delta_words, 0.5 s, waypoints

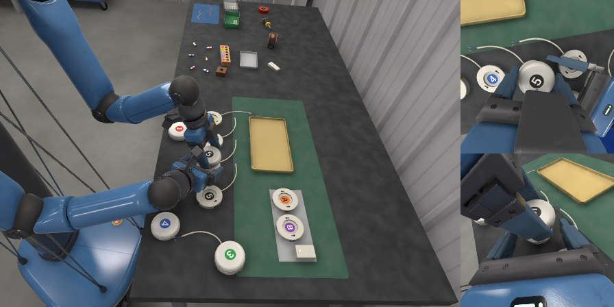R -21 682 536, 38 50 78, 90 0 -44, 87. L -6 659 558, 32 94 -12, -33 0 -94, 73. Camera 729, 6 76 65, 100 -8 0

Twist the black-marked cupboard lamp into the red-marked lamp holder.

R left 2 down 1 away 8 tipaway 0 L away 8 tipaway 0 close 9
